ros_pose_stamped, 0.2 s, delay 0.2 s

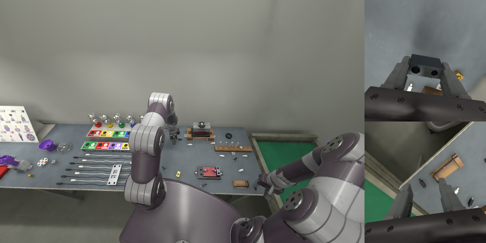R 326 -300 130, 0 1 -100, 18 98 1, 50. L 447 288 81, 0 1 -100, 84 55 1, 58. Base. Camera 15 30 869, 60 26 -76, 39 -92 0
right_pose: {position: {x: 0.3259, y: -0.3000, z: 0.1304}, orientation: {x: -0.088, y: -0.996, z: -0.004, w: 0.002}}
right_gripper: {position: 0.0504}
left_pose: {position: {x: 0.4473, y: 0.2879, z: 0.0810}, orientation: {x: -0.475, y: -0.880, z: -0.005, w: 0.002}}
left_gripper: {position: 0.0578}
base: {forward: 0.0000, left: 0.0000, turn_left: 0.000}

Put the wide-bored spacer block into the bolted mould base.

right_pose: {position: {x: 0.3260, y: -0.3000, z: 0.1305}, orientation: {x: -0.088, y: -0.996, z: -0.004, w: 0.002}}
left_pose: {position: {x: 0.3961, y: 0.1826, z: 0.1010}, orientation: {x: -0.509, y: -0.861, z: -0.002, w: 0.003}}
left_gripper: {position: 0.0478}
base: {forward: 0.0000, left: -0.0001, turn_left: 0.000}
